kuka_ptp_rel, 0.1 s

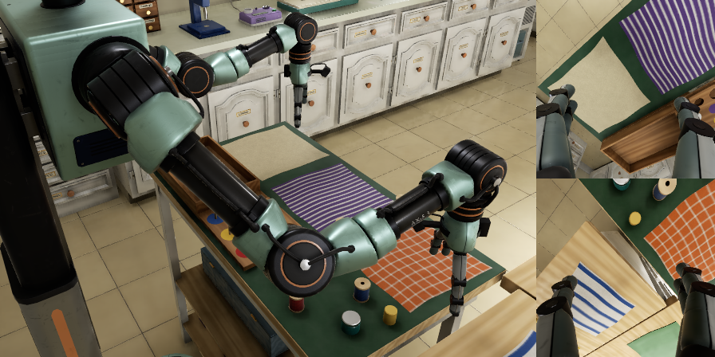R joints 25 38 81 36 -108 -58, 512 -486 162, 0 0 -100, 62 79 0, 126, tips 0 -75 146, 12 74 147, -12 74 147. L joints 51 -6 56 -4 -107 55, 650 179 188, 0 0 -100, -62 -78 0, 126, tips 0 75 145, 12 -74 147, -12 -74 147. Torso joints 809. Base. Camera -103 -879 827, 43 71 -56, 85 -53 -2

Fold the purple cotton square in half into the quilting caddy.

R: PTP_REL {A1 1.93, A2 -2.70, A3 -1.34, A4 -2.75, A5 -0.85, A6 2.27}
L: PTP_REL {A1 -0.05, A2 -0.50, A3 -0.02, A4 -0.39, A5 0.10, A6 -2.62}
